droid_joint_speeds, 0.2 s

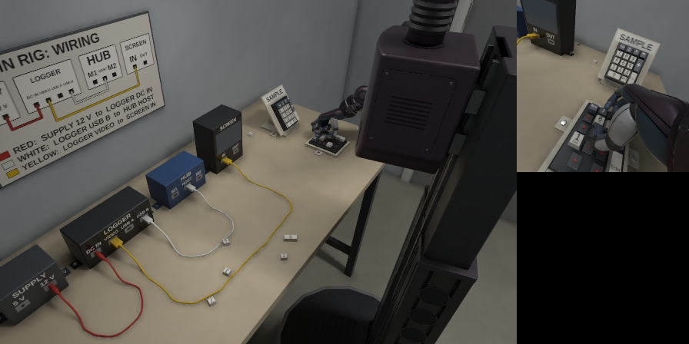R joints -59 55 23 105 86 -18 0, 270 -392 32, 10 39 -91, 97 -26 0, 18, tips 14 19 90, 13 63 91, 5 36 62, -8 34 55, -18 33 50. Torso joints 737. Base. Camera 74 677 730, 29 -72 -63, -92 -38 0

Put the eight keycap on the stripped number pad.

[-0.10, -0.05, 0.24, 0.16, -0.30, -0.36, 0.44, 0.79, 0.000, 0.000, 0.000, -0.001, -0.013, -0.002, 0.000, 0.000, 0.000, 0.000, 0.000, 0.000, 0.000, 0.000, 0.000, -0.005, 0.000, 0.000, 0.00]
